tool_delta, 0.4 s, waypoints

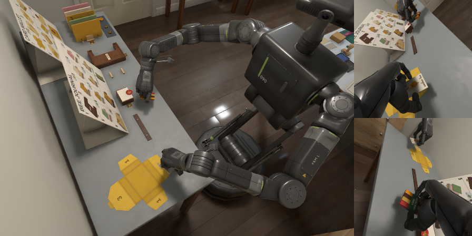R -68 886 679, -13 99 -4, 2 -4 -100, 24, tips 16 20 107, 17 74 107, 6 45 63, -10 42 56, -22 42 51. L 54 878 332, -13 99 -12, 69 0 -72, 24, tips 17 -20 107, 17 -74 108, 6 -45 63, -10 -43 56, -22 -41 51. Base. Camera 1738, 7 84 54, 100 -9 0

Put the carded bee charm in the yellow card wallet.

R539607485493492450485t501506499i501495499m500500500r500500500l501499501 L500500501500500500485t501492498i501507498m500500500r500500500l500500500 B500500500
